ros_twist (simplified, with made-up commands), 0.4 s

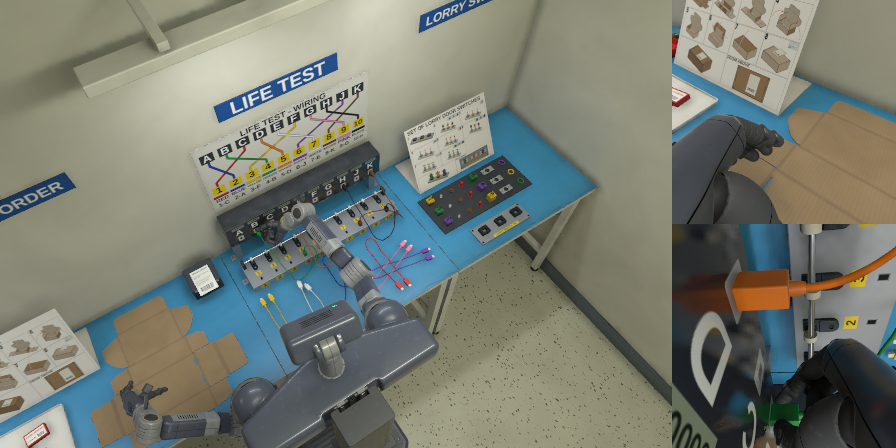R 747 -88 177, 64 75 -15, -25 2 -97, 0, tips 9 39 121, 16 63 126, 7 45 62, -10 43 56, -22 41 51. L 407 500 181, 49 -41 -77, -65 -76 0, 96, tips 15 12 123, 21 -106 124, 4 -106 125, -13 -107 122, -28 -104 102. Base. Camera -353 154 1855, 48 -25 -84, -53 -85 -5

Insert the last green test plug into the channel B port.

right_twist: {linear: {x: -0.023, y: -0.005, z: -0.017}, angular: {x: 0.00, y: -0.38, z: 0.00}}
right_gripper: {position: 0.004}
right_thumb: {thumb_x: -0.019, thumb_y: -0.059, thumb_z: 0.022}
right_index: {index_x: -0.010, index_y: 0.076, index_z: 0.030}
right_middle: {middle_x: 0.000, middle_y: 0.000, middle_z: 0.000}
right_ring: {ring_x: 0.000, ring_y: 0.000, ring_z: 0.000}
right_little: {little_x: 0.000, little_y: 0.000, little_z: 0.000}
left_twist: {linear: {x: 0.001, y: 0.000, z: -0.001}, angular: {x: 0.00, y: 0.00, z: 0.00}}
left_gripper: {position: 0.096}
left_thumb: {thumb_x: 0.000, thumb_y: 0.000, thumb_z: 0.000}
left_index: {index_x: 0.000, index_y: 0.000, index_z: 0.000}
left_middle: {middle_x: 0.000, middle_y: 0.000, middle_z: 0.000}
left_ring: {ring_x: 0.000, ring_y: 0.000, ring_z: 0.000}
left_little: {little_x: 0.000, little_y: 0.000, little_z: 0.000}
cmd_vel: {linear: {x: 0.001, y: 0.000}, angular: {z: 0.002}}
